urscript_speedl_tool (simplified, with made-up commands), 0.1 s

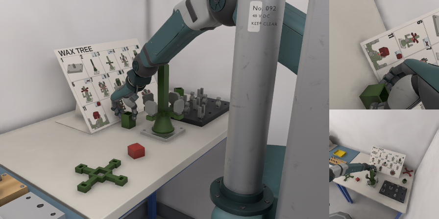R -127 375 987, 16 93 31, -89 0 46, 38, tips 15 20 124, 21 73 125, 4 73 125. Base. Camera 1220, 0 34 94, 100 -1 0

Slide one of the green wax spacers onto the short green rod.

speedl(in_tool([0.005, -0.006, 0.003, -0.11, -0.41, -0.31]), a=5)
rq_move(169)
set_thumb([-0.001, 0.048, 0.003])
set_index([0.000, -0.042, 0.003])
set_middle([0.000, -0.032, 0.000])
set_base([0.000, 0.000, 0.00])
